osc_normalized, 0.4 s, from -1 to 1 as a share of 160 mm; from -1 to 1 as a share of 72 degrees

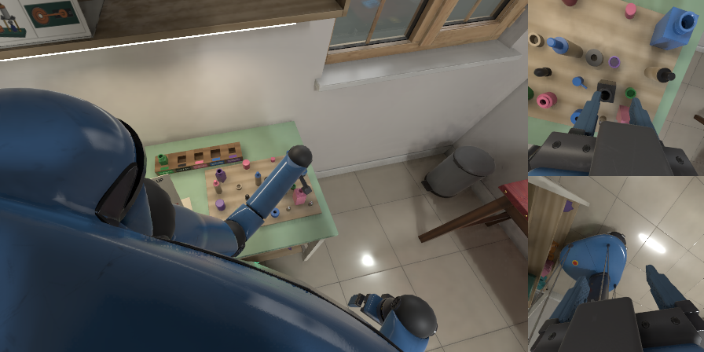R 235 -241 128, -1 0 -100, -8 -100 0, 94. L 523 170 108, 13 17 -98, 74 -67 -2, 48. Base. Head 30 59. Camera 97 24 891, 44 26 -86, 50 -87 -1

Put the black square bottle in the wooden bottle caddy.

[-0.002, 0.002, 0.001, 0.000, 0.000, 0.000, -1.00, 0.000, 0.000, 0.000, 0.000, 0.000, 0.000, -0.03, -0.014, 0.015, 0.001, 0.000, 0.000]
